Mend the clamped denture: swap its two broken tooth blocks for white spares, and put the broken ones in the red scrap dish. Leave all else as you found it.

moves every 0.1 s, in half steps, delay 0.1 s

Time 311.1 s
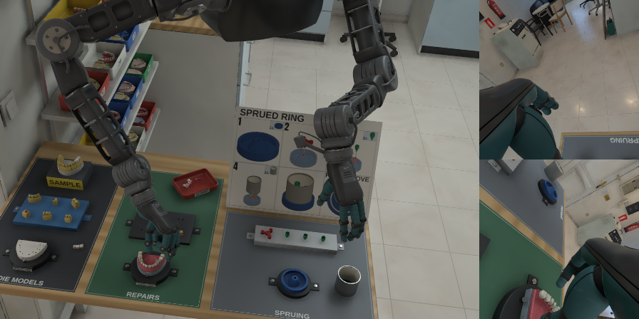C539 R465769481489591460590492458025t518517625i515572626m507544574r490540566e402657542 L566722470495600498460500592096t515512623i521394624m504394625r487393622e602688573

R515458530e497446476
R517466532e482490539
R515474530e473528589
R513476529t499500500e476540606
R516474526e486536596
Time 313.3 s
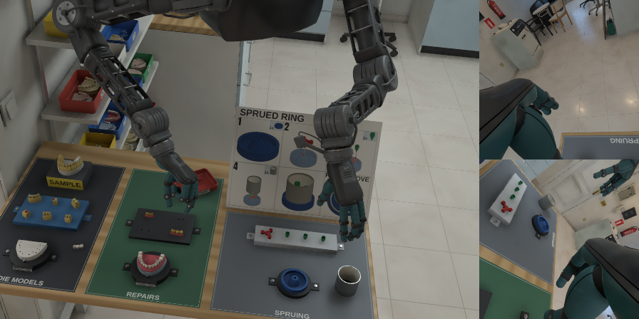C539 R475747501489591460590493458021t515522624i515572626m507544574r490540566e402664586 L566722470495600498460500592096t515512623i521394624m504394625r487393622e602688573

done
